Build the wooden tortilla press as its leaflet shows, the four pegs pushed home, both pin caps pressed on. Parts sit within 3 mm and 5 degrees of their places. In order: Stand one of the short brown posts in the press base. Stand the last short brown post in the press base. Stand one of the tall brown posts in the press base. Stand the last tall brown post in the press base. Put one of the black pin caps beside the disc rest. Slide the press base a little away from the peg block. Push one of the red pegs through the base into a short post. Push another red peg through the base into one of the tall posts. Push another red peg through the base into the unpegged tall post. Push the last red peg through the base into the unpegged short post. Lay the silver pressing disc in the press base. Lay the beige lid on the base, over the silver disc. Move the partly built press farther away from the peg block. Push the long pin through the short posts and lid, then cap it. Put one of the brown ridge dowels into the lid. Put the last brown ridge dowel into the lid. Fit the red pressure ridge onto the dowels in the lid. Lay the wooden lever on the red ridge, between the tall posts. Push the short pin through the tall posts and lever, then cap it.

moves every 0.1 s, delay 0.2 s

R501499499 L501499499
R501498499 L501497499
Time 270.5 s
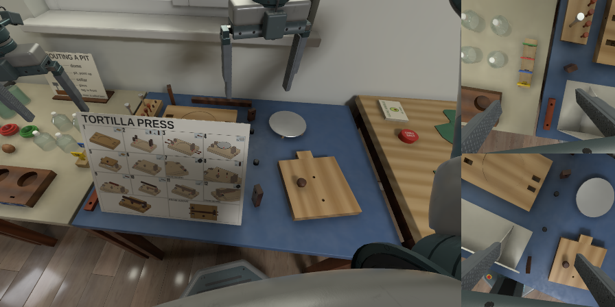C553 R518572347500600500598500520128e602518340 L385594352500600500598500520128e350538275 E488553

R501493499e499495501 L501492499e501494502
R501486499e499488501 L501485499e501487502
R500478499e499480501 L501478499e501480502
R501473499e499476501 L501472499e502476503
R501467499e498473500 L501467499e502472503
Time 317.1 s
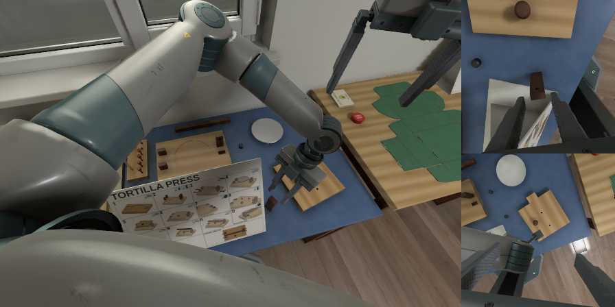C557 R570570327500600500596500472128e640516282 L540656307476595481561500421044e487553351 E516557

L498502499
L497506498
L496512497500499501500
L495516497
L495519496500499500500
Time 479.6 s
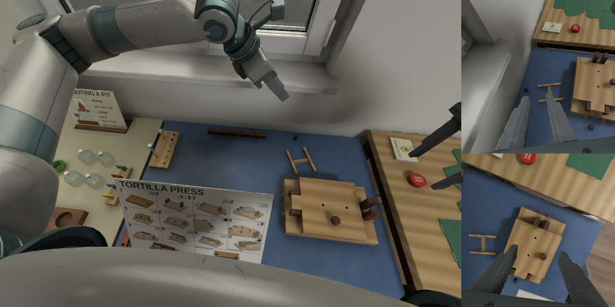C557 R613602302500600500511500401071e668541241 L538592357561577516523502403028e410556345 E509557

B481480581
B481480582
B481480582
B482480580
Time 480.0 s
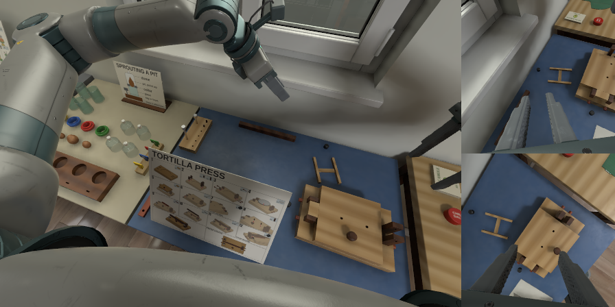C557 R613602302500600500511500401071e668541241 L538592357561577516523502403028e410556345 E509557

B482481578
B483482574
B484483569
B485485563
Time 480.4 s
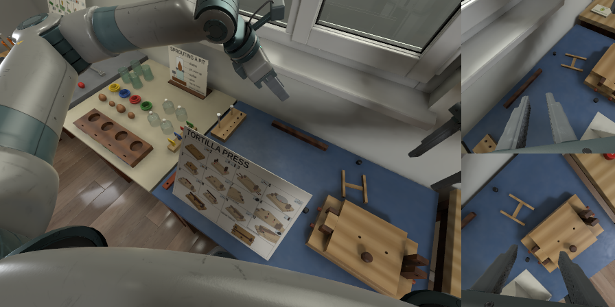C557 R613602302500600500511500401071e668541241 L538592357561577516523502403028e410556345 E509557

B486487557
B488488550
B490490542
B492492533
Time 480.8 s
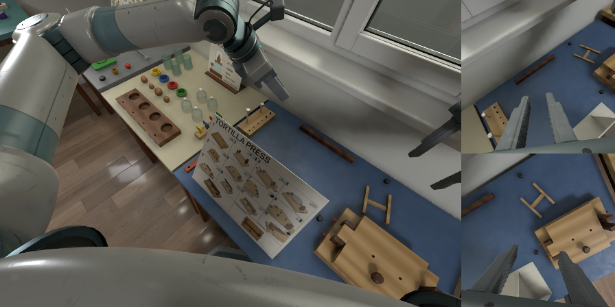C557 R613602302500600500511500401071e668541240 L538592357561577516523502403028e411556346 E509557

B494494523
B497497514
hold
hold
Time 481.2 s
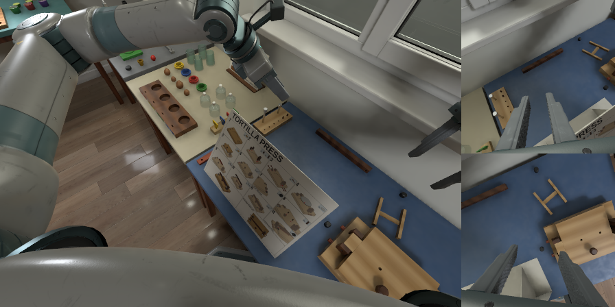C557 R613602302500600500511500401071e667541238 L538592357561577516523502403028e413556348 E509557

hold
hold
hold
E496500
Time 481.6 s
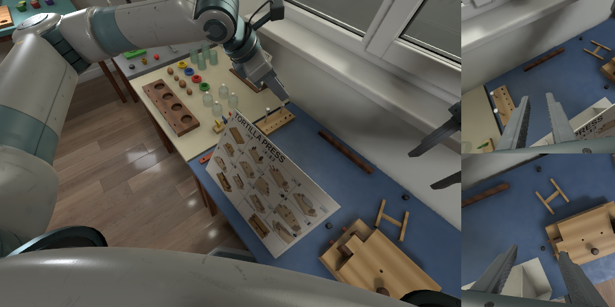C557 R613602302500600500511500401071e667541237 L538593357561577516523502403028e413556348 E509557

E477500
E446500
E412500
E385500
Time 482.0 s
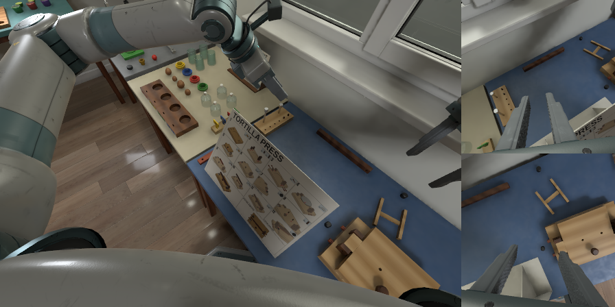C557 R609602307500600500515500401071e667541245 L532592359560577519528502404028e408556344 E507557

E372500
E375500
E394500
E428500
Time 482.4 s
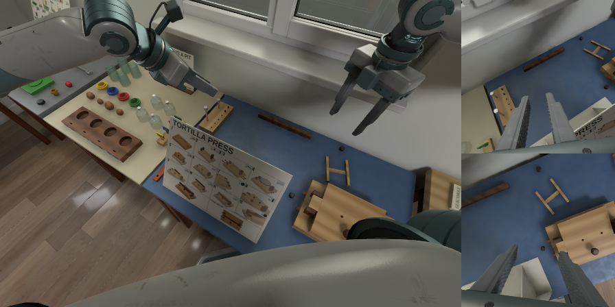C557 R563602348500600500559500419071e642541320 L470592358545577545569502428028e366556288 E479557

hold
hold
hold
hold
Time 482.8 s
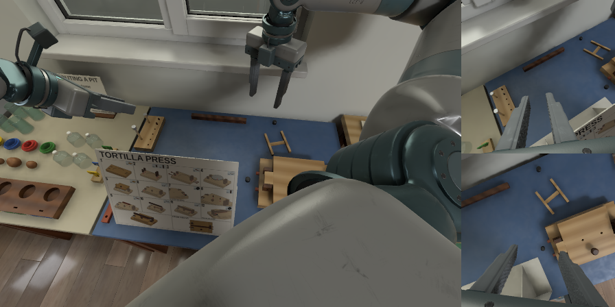C557 R524602361500600500581500441071e609541358 L433592343529577556588502452028e356556244 E462557

hold
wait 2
B500500496
B500500485
B500499471
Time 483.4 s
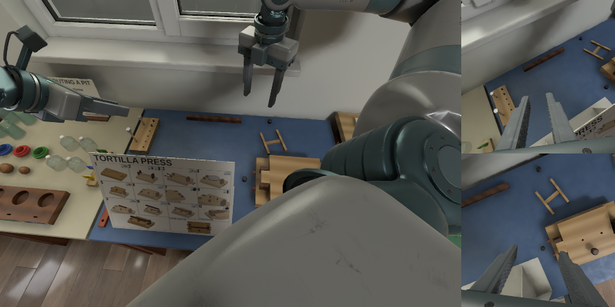C557 R523602361500600500581500442071e608541359 L432592342528577557588502453028e356556243 E461557

B501499457
B501498445
B501498435
B501498430
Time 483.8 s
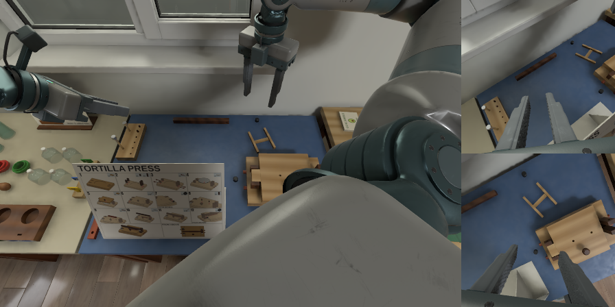C557 R523602361500600500581500442071e608541359 L432592342528577557588502453028e356556243 E461557

B501499427
B501498427
B501498431
B500498439
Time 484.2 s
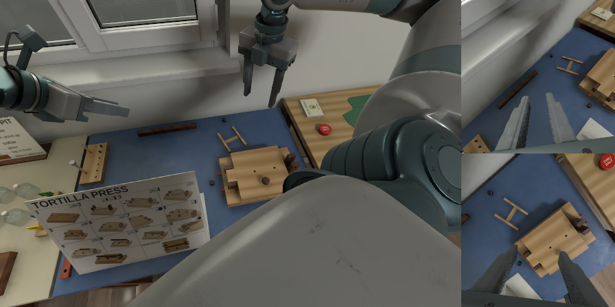C557 R523602361500600500581500442071e608541359 L432592342528577557588502453028e356556243 E461557

B500499449
B501499462
B501499476
hold
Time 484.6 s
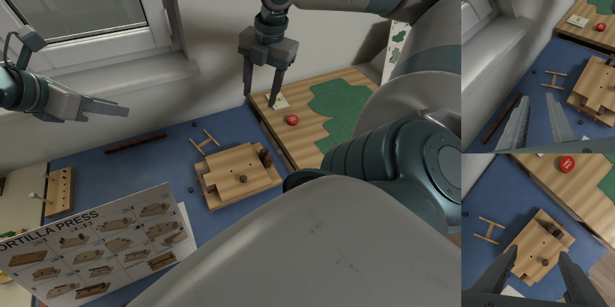C557 R523602361500600500581500442071e607541359 L432592342528577557588502453028e355556243 E461557

hold
hold
hold
hold
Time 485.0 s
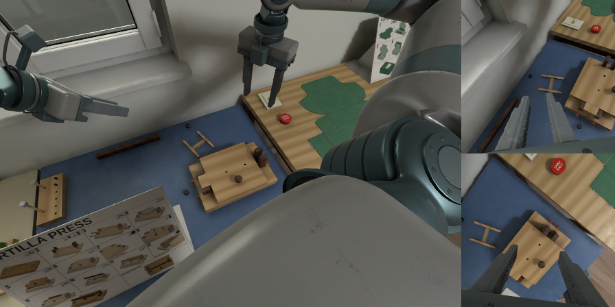C557 R523602361500600500581500442071e608541359 L432592342528577557588502453028e356556243 E461557

hold
hold
hold
R500498498 L500498498
R500493498e498495501 L500494498e501496501
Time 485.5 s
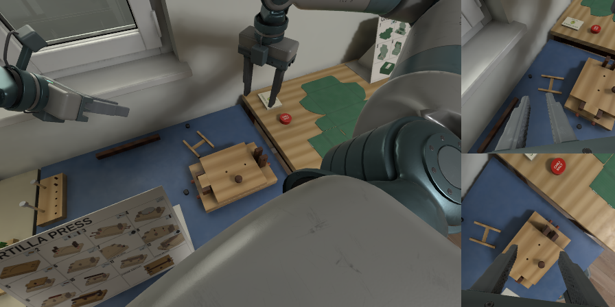C557 R523602361500600500581500442071e608541359 L432592342528577557588502453028e356556243 E461557

R500485499e498486501 L500486498e501487501
R500476499e498478501 L500476498e500479501
R500472498e498476501 L500472498e500476501
R500474497e498479502 L500473498e501478501
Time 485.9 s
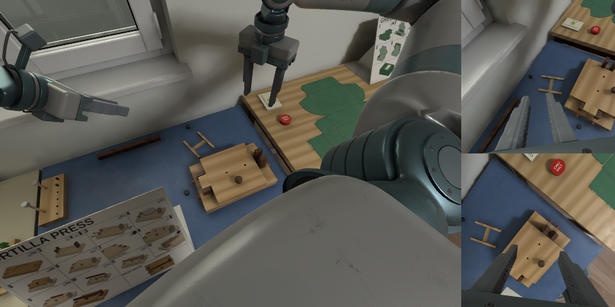C557 R523601361500600500581500442071e608540359 L432592342528577557588502453028e356556243 E461557

R499474498e498477502 L500474499e501477501
R500474499e498474502 L500474499e501475501
R500473499e498472501 L500473499e500474500
R500476498e499474501 L500477498e500477500
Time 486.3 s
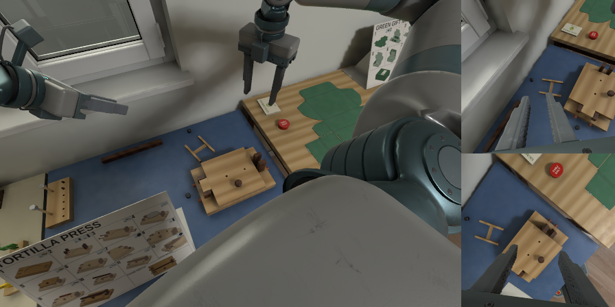C557 R523600361500600500581500442071e608540359 L432591342528577557588502453028e356555243 E461557

R500484498e499480501 L500484498e500483500
R500492498
hold
hold
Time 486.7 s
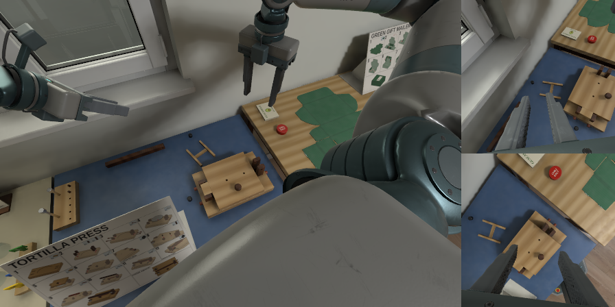C557 R523602361500600500581500442071e608541359 L432592342528577557588502453028e356556243 E461557

hold
hold
hold
R501506497500502500500 L504506497499501501511
R502517496500504500500 L508515496498503503532
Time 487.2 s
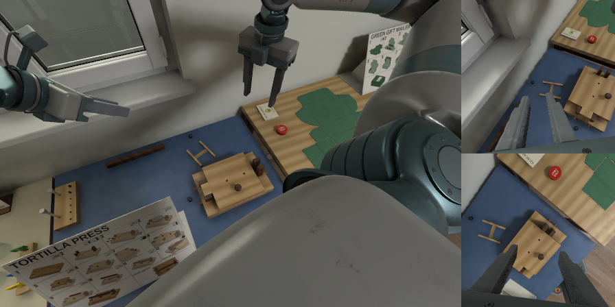C557 R523601361500600500581500442071e608541359 L432592342528577557588502453028e356556243 E461557

R504533494501507500500 L516531495495506505500
R506545493501510500500 L522543494493509507520
R507555491501512500500 L528553492491511508500
R507560491500513500500 L529557491491511509518
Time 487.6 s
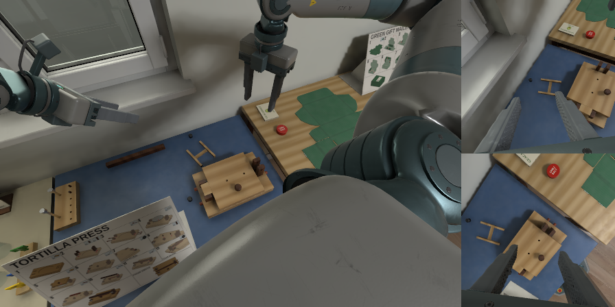C557 R524609360500600500578500437071e609544359 L436599341528580552586504449074e358559248 E461557

R507562490500513500500 L530559490491512509500
R507563490500513500500e499515502 L529560489491512510504
R508563489501513501500e497513502 L529560489491512509500
R508563490501513501500e495515503 L529559489491512509500
